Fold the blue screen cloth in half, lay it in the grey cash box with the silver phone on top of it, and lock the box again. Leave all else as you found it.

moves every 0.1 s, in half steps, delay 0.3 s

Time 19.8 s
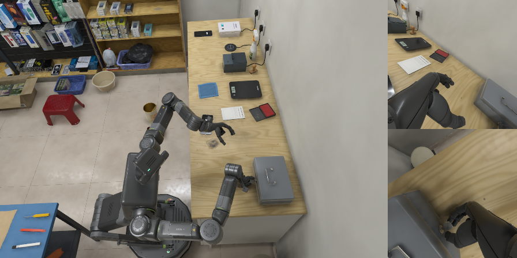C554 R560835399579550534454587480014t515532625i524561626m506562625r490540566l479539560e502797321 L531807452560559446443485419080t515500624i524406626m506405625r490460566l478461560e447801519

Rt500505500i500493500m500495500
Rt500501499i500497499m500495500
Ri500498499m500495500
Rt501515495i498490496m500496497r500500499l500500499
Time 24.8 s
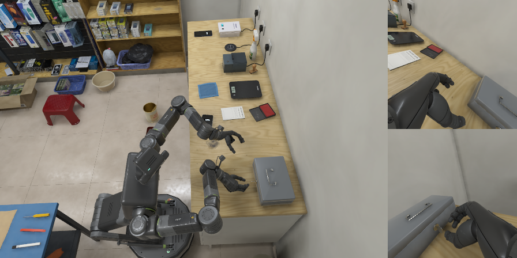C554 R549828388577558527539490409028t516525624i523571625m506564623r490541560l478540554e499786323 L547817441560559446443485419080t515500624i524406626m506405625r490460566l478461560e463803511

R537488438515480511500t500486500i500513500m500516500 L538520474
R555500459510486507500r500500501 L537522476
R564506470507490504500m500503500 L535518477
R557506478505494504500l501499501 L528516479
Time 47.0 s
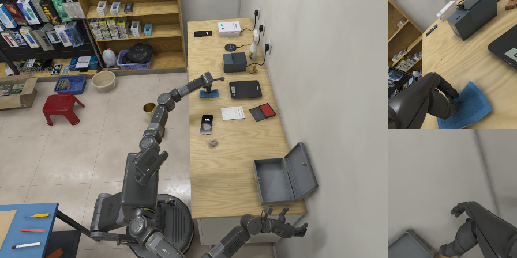C554 R594792334568542560566499425080t515500624i524594625m506595625r490540566l479539560e482787280 L507840577501600492506492401004t514470625i524450625m506451626r490460566l479460559e438806521

Lr500500497l501499498
Li498507497l501499498
Lr500500497l501499498
Ll500500498
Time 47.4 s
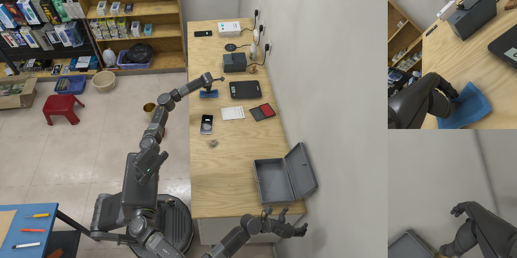C554 R594792334568542560566499425080t515500624i524594625m506595625r490540566l479539560e482787280 L507840577500600492506492401001t514468624i523452625m507451626r490460562l479460556e438806521

Lr500499497l500500498
L498496499500500500500l500500498
L498490499r500499498l500499498
L497482497502502501500
L498470493r499499499
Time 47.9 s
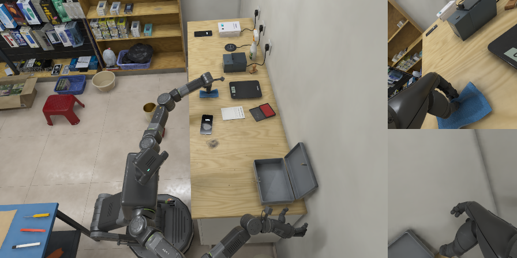C554 R594792334568542560566499425080t515500624i524594625m506595625r490540566l479539560e482787280 L507840577500600491506491401001t514468625i524452625m507451626r490459558l479459553e438806521

L498458487501502498500t502481494
L504450474501506498500r500499499
L508446461503512499500r500499499
L514444444503516499500
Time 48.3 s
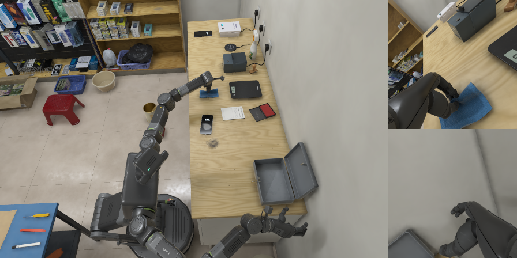C554 R594792334568542559566499425080t515500624i524594625m506595625r490540566l479539560e481787279 L507836576500600492505492400001t515467624i524452625m507451626r490458557l478459551e438805521

L516444431503520497500
L519446422503522497500
L520450416505522497500
L524462405505526497500
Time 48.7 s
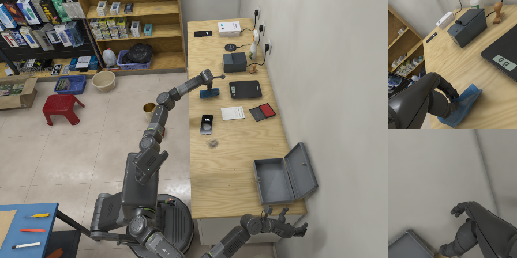C554 R594792334568542559566499425080t515500624i524594625m506595625r490540566l479539560e481787279 L509825567501600493496493400001t515467624i524452625m507451626r490457556l478458551e437803522

L526474393504530495500
L526486385504530495500
L528492379506532496500
L531494376506534496500
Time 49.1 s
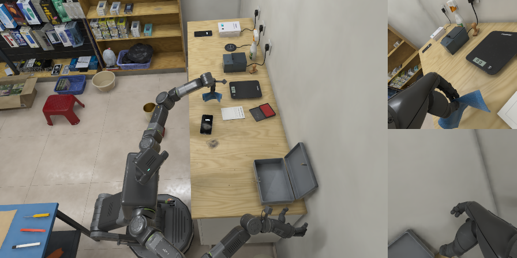C554 R594792334568542559566499425080t515500624i524594625m506595625r490540566l479539560e481787280 L515817549503600497478498403001t515467625i524451625m507452626r490457556l478458551e436803522

L531494376506534496500e523488495
L530494373506534496500
L529494375504534495500
L529496375504534495500
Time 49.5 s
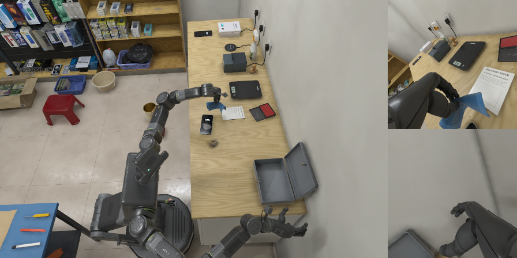C554 R594792334568542559566499425080t515500624i524594625m506595625r490540566l479539560e481787280 L521815524506600501456503410001t516467625i524451625m507452626r490457556l478458551e439802521

L531494376506532496500
L529494377506532496500e553484477
L529494377506534496500e555480471
L529492377506534496500e558484468
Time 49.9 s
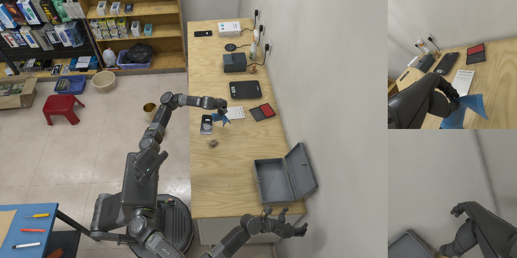C554 R594792334568542559566499425080t515500624i524594625m506595625r490540566l479539560e481787280 L528815498510599503436509424000t516467625i524451625m507452626r490457556l478458551e449800518

L529492377506534496500e563484461
L528496379504532495500e562484457
L529494377504532493500
L531494378506532494500
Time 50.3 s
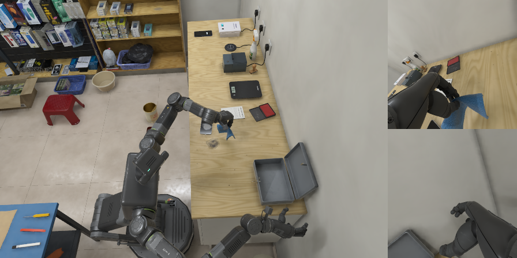C554 R594792334568542559566499425080t515500624i524594625m506595625r490540566l479539560e481787280 L535814472514599505419514442000t517467625i524451625m507452626r490457556l478458551e461796511

L531494378506534494500
L528496381506532496500
L523498388504528495500
L521500393502524494500
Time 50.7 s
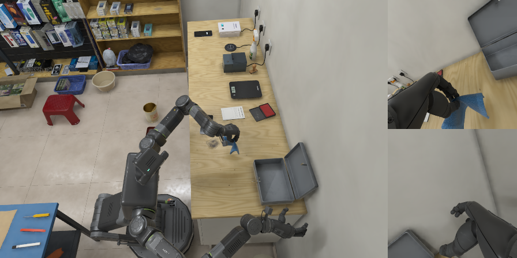C554 R594792334568542559566500425080t515500624i524594625m506595625r490540566l479539560e481787280 L542813446519598506409520464000t517467625i524451625m507452625r490457556l478458551e475792499

L519504401501520496500
L515506406501516496500
L514506410499514496500
L513506414499512496500
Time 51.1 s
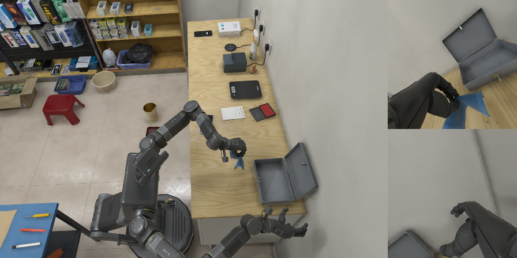C554 R594792334568542560566500425080t515500624i524594625m506595625r490540566l479539560e481787279 L548813422523597505404523483000t517467625i524451625m507453625r490457556l478458551e485791486

L512506422499510497500
L509504440499508497500
L506502462499506497500
L501500484
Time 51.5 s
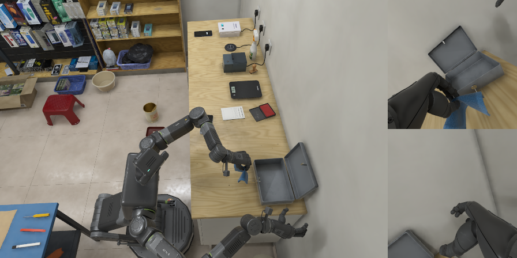C554 R594792333568542560566500425080t515500624i524594625m506595625r490540566l479539560e481787279 L552815403525597503404525492000t517467625i524451625m507453625r490457556l478458551e492790473

hold
hold
hold
hold
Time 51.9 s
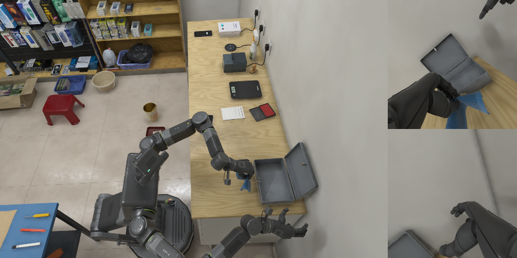C554 R594792333568542560566500425080t515500624i524594625m506595625r490540566l479539560e481787279 L553816396526597502404526495000t517467625i524451625m507453625r490457556l478458551e494790469

hold
hold
L498498506
hold
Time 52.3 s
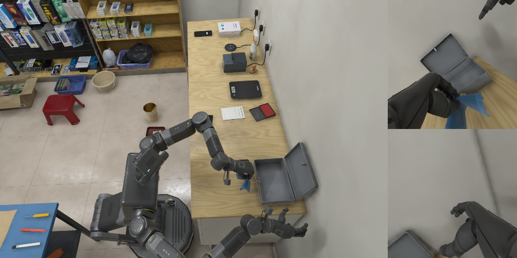C554 R594792333568542560566500425080t515500624i524594625m506595625r490540566l479539560e481787279 L553816396526597501404526495000t517467625i524451625m507453625r490457556l478458551e494790469

L496498505
hold
hold
hold
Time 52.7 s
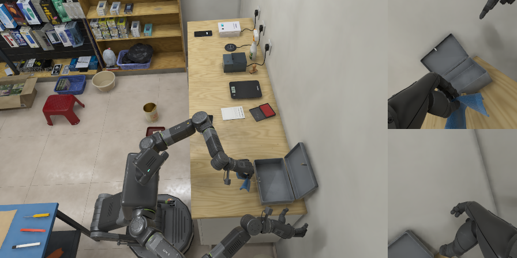C554 R594792333568542560566500425080t515500624i524594625m506595625r490540566l479539560e481787279 L553816396526597501404526495000t517467625i524451625m507453625r490457556l478458551e493791469

hold
hold
hold
L501498503
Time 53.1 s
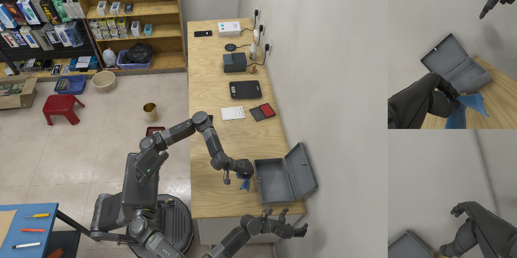C554 R594792333568542560566500425080t515500624i524594625m506595625r490540566l479539560e481787279 L553816396526597501404526495000t517467625i524451625m507453625r490457556l478458551e493791470

L512504502
L525510502
L546520502
L564528504
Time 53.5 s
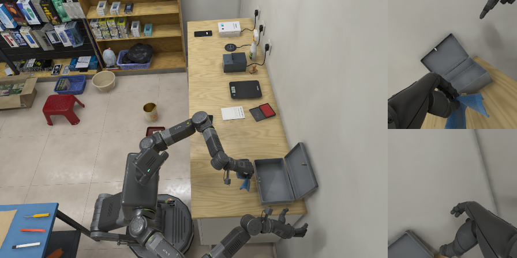C554 R594792333568542560566500425080t515500624i524594625m506595625r490540566l479539560e481787279 L554816396526597501404526495000t517467625i524451625m507453625r490457556l478458551e493791469

L572536504
L572538504
L568538505
L563540506
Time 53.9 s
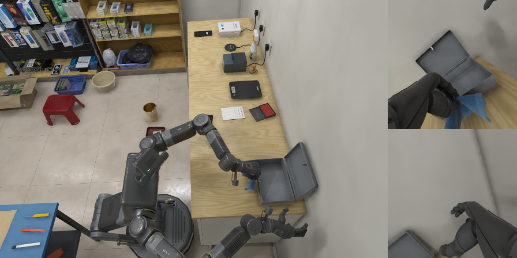C554 R594792333568542560566500425080t515500624i524594625m506595625r490540566l479539560e481787279 L567822397526597502403526495000t517467625i524451625m507453625r490457556l478458551e496795466

L561556507
L556540503
L549524505
L543516503
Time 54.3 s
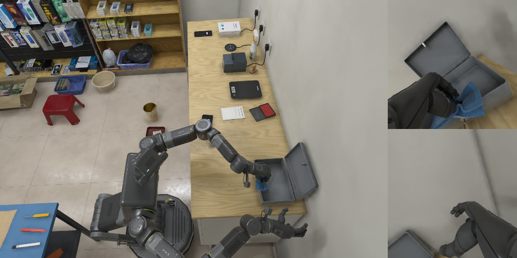C554 R594792333568542560566500425080t515500624i524594625m506595625r490540566l479539560e481787280 L581831397525597502403525495000t517467625i524451625m507453625r490457556l478458551e498800460

L541512505
L539510504
L528506503
L518504502
